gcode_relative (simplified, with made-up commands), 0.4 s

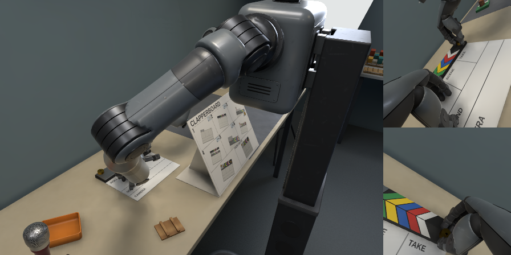R 538 -28 35, -1 1 -100, 97 -24 -1, 16, tips 17 27 124, 25 59 124, 6 60 125, -14 43 57. L 458 170 20, 0 0 -100, -85 53 0, 38, tips 17 -19 123, 26 -74 125, 6 -74 124, -13 -40 66. Base. Camera -115 779 711, 41 -77 -49, -87 -49 4

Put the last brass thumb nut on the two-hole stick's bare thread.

T1 G91 G1 X0.0 Y-2.1 Z-0.5 A-0.4 B0.1 C-44.7 S1.0
T2 G91 G1 X0.0 Y0.0 Z0.0 A0.0 B0.0 C0.0 S40.6
T2 M100 (index) 0.1 1.0 0.5
